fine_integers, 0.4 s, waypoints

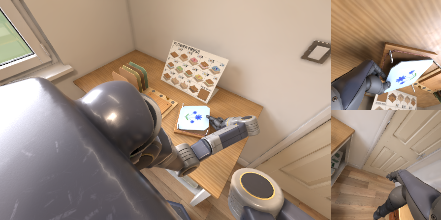R 421 -257 1054, 0 0 -100, 100 0 0, 96, tips 15 -12 123, 21 106 124, 4 106 125, -13 107 122, -28 104 102. L 522 328 885, -4 98 -20, -18 19 97, 0, tips 15 -40 124, 16 -52 126, 6 -45 63, -10 -42 56, -22 -42 51. Base. Head 58 50. Camera 75 66 1506, 34 54 -77, 85 -53 0
42066,-25685,105388,-22204,-22206,32,9600,1494,-1202,12307,2112,10564,12425,394,10632,12533,-1255,10667,12163,-2815,10435,10223,52152,32804,88525,-2560,23494,19328,0,1523,-3980,12416,1644,-5244,12562,647,-4458,6263,-1046,-4228,5568,-2226,-4215,5089,0,0,0,10097,8731

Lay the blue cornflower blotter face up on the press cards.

42064,-25610,105406,-22205,-22210,25,9600,1492,-1201,12307,2112,10562,12425,393,10631,12533,-1256,10666,12164,-2816,10434,10224,52514,32438,86687,-1885,23159,20543,0,1752,-5464,11902,1933,-3790,11928,647,-4457,6249,-1068,-4250,5555,-2186,-4215,5075,6,-20,-1,10066,8728
